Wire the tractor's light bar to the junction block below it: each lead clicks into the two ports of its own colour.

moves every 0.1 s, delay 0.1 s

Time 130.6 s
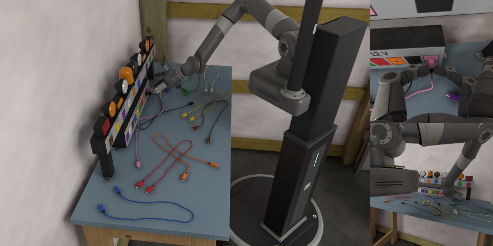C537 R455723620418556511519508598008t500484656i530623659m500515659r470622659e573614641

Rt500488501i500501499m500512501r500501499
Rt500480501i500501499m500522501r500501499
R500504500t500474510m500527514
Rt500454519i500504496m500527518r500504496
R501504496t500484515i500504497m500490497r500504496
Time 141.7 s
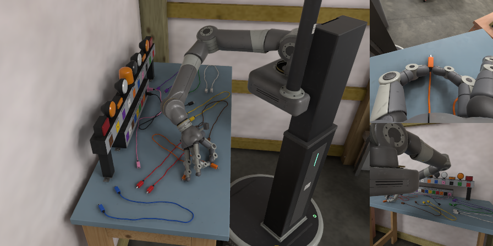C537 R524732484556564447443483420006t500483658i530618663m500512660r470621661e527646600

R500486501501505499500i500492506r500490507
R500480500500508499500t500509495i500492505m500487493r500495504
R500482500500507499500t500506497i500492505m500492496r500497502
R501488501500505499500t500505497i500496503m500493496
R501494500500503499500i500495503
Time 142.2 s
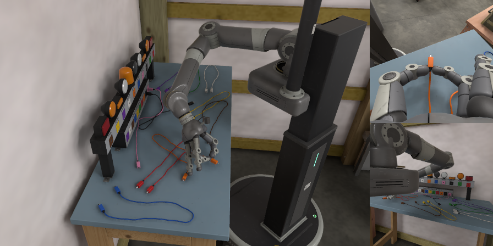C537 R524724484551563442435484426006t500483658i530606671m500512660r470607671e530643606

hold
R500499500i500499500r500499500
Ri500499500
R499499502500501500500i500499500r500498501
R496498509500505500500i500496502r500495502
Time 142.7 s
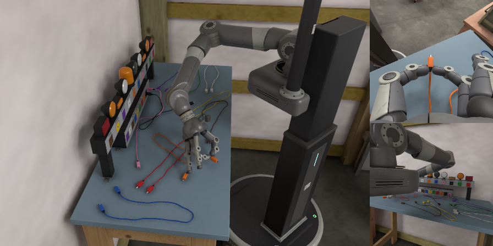C537 R524723484550563441433485427006t500483658i530603673m500512660r470606671e530642607

R491495518500511500500i500496502r500494503
R485491530500519500500i500496502
R480489540500526500500i500497501r500494503e543490548
R478489545500529500500e551491549
R477490546500529500500i500497501m500494497
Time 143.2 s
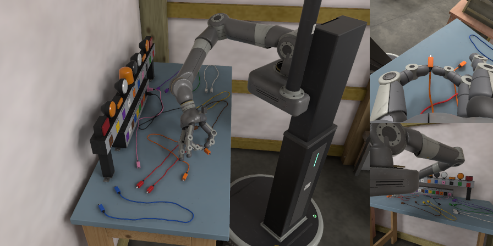C537 R516719499527564428412485454006t500483658i530597675m500512660r470599675e549637629

R477492546500529500500t500506497m500492496r500497501
R477493546500529499500t500507496m500490495
R478494545499529499500t500508495m500489494
R477496545500530500500t500509495m500487493
R477497545500529500500t500510494m500486492
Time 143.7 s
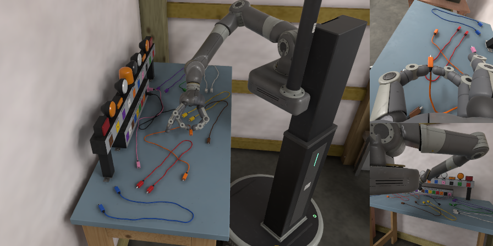C537 R502715524484563424401486509006t500483658i530595676m500512660r470595676e573625643

R477498545500529500500m500485491
R477499545500530500500t500511494
R477499544500529500500
R477499544500529500500
R476501545500530500500
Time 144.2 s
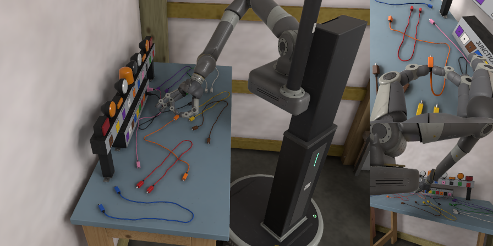C537 R488714550446563444422487561005t500483658i530595676m500512660r470595676e575599637

R476503546500530500500
R476504546500530500500
R476506546501530500500e476486476
R476508545501530499500
R476509543501530499500
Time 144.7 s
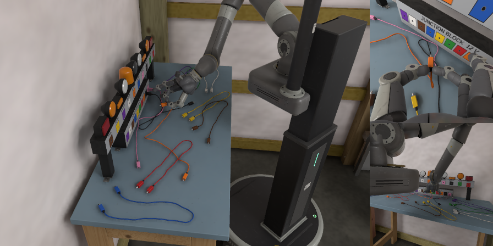C537 R474716577425563481467489594005t500483659i530595676m500512660r470595676e564590626

R476511540501528500500
R475513531500525500500
R475513521500520500500
R480510509500513499500
R487507501500508499500m500484491
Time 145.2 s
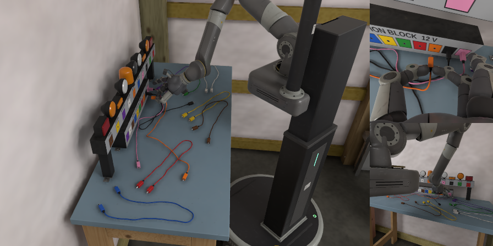C537 R461722596424563516512490599005t500483659i530595676m500512660r470595676e552595619

R493503498
hold
Rt500508495i500499500m500488493r500499500
R500500500t500506497m500492496
hold
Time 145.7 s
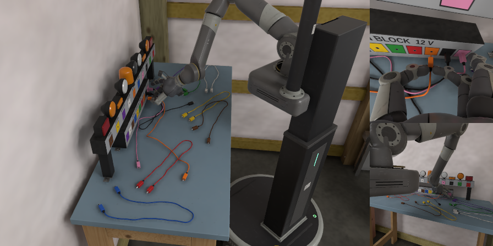C537 R458723596426564520517490598005t500483659i530594676m500512661r470594676e549596618

R497500501m500491495
R494500501m500491496
R492501501500500502500m500491495
R492501502501499504500t500507496m500489494r500500501
R494501501502498508500t500508495m500488493
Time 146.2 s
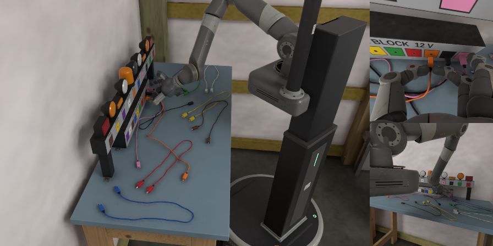C537 R455724596424562520517490598005t500483659i530594676m500512661r470596676e549598618

R496500500502498510500t500509495m500486492r500499501
Rt500510494m500485491
Rt500511493m500483490
hold
R498499500
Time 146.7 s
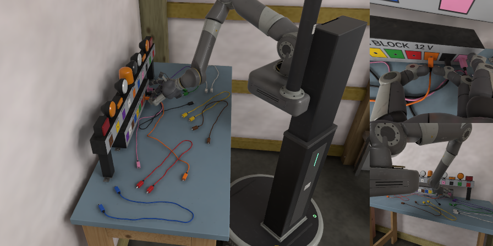C537 R455724596419555520517490598005t500483659i530594676m500512661r470597676e550604622

Rt500513492i500501500m500480488
R496500500t500515491m500478486
R493500500501500501500
R490500501
R488500501
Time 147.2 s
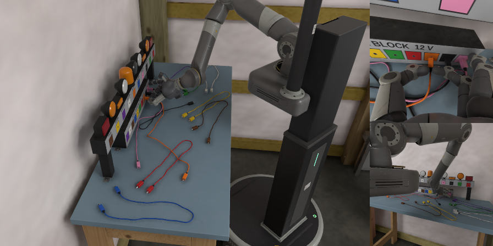C537 R454724596418554520518490598005t500483659i530595676m500512661r470597675e549605622

R488501501
R489501501
hold
R489501501
hold
hold
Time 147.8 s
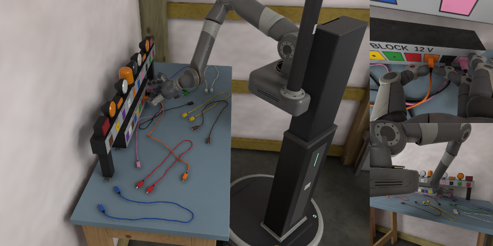C537 R453724597419554520518490598006t500484658i530595676m500513660r470597675e549605622

R495500500t500514492r500498501
R499499500t500509495i500509496m500485491r500506497
R500499500t500500499i500520489m500498497r500517490
R500499499t500494500i500522486m500507499
R503496500500500500500t500493501i500520486m500509500r500518488
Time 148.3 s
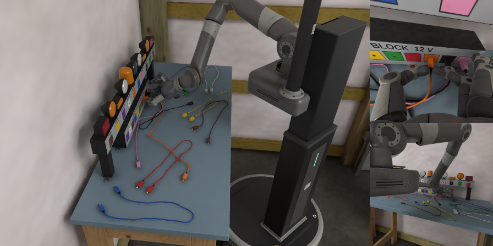C537 R453723597418554520517490598007t500483658i530611668m500513659r470609669e549605622

R507493499t500493500i500513490m500509501r500517487
R513489498500497499500t500496500i500508493m500504501r500512491
R517485493500493498500t500499499m500501500
R518485485501491497500
R517488475501490496500
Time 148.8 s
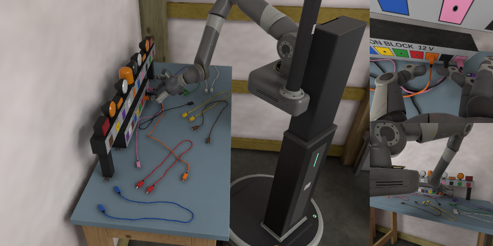C537 R460717593418556514509488599020t500477657i530620661m500521660r470625657e554596622

R513494463501489496500i500503497
R510499455501489496500i500503497
R508501450500489496500i500503497
R507502448500489496500i500503497
R506502447500489496500i500507494
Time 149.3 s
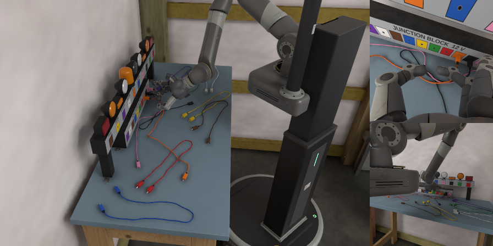C537 R466716568421562498487487598020t500477657i530618663m500521660r470625657e550590614

R504501447500489496500i500507494
R502500447500488496500
R501499446499486496500
R500498447499486496500
R499498448500486496500
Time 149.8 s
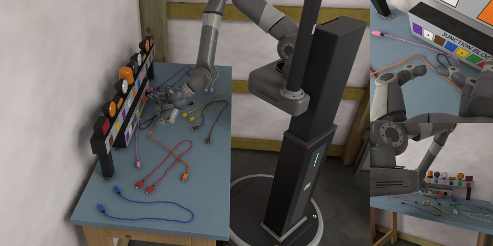C537 R468716537429567479463489592020t500477657i530624657m500521660r470625656e541588602

R498497447500485497500
R496497447500485497500
R497499448500486498500
R497500447499487499500
R498502447499488501500
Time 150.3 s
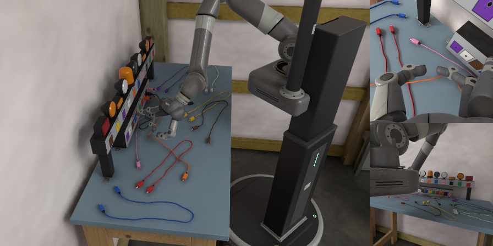C537 R467716507440570462439491579020t500477657i530625657m500521660r470625656e533588587

R500504448500489502500
R502506448500490502500
R502508448500491503500
R503510448499491504500
R504511450499492504500
